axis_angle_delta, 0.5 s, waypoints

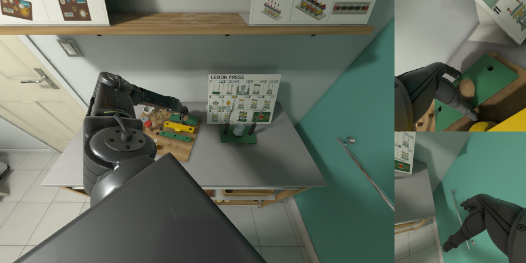R 520 -229 406, 0 0 -100, 100 0 0, 81, tips 13 -10 103, 18 89 104, 3 90 105, -11 90 102, -24 88 86. L 447 567 32, 0 0 -100, -85 -53 0, 81, tips 13 10 103, 20 -87 105, 5 -89 105, -8 -34 55, -18 -32 50. Base. Head 48 52. Camera 104 57 662, 41 46 -79, 74 -67 0

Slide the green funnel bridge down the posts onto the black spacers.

right position: 0.0 0.0 0.0; rotation: 0.51 -0.85 -0.11 0.1
left position: 0.0 0.0 -0.5; rotation: 0.99 0.03 0.17 0.1; gripper: 6.6; thumb: 0.0 -1.4 0.3; index: 0.0 0.6 0.2; middle: 0.0 1.2 0.0; ring: 0.0 0.0 -0.1; little: 0.0 0.0 0.0
base: 0.0 0.0 0.0
